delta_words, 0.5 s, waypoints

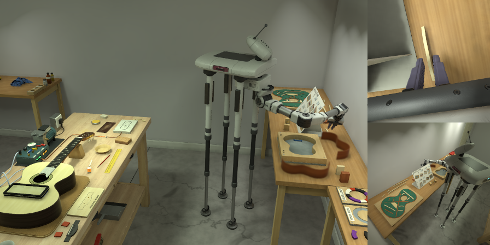R 1135 1196 2423, -6 89 44, 97 16 -19, 18. Base. Camera 1256, 0 43 90, 100 1 0

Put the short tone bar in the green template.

R left 6 down 39 away 19 B500500500
